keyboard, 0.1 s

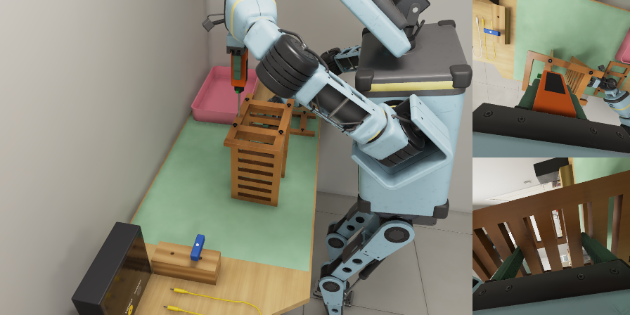R 107 822 1110, -26 0 -96, 0 100 0, 102. L 10 491 975, 0 100 -2, 21 2 98, 42. Base. Camera 992, 0 64 77, 100 0 0

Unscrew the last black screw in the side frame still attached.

R> x36 L> a5 r1 s23 x10
